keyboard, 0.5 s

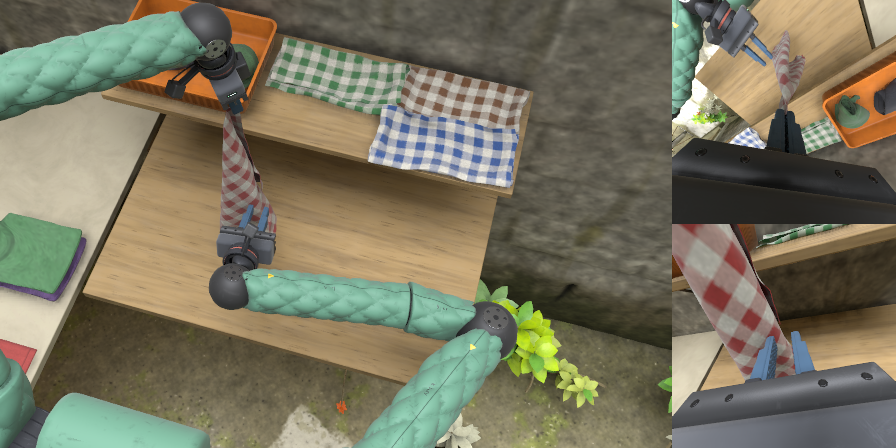R -156 1425 772, 16 31 94, 99 0 -17, 22. L -176 1144 842, 13 99 5, -41 0 91, 2. Base. Camera 1705, 0 89 46, 100 -1 0

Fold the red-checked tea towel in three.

R> a1 r1 s1 L> d1 r1 s1 x1
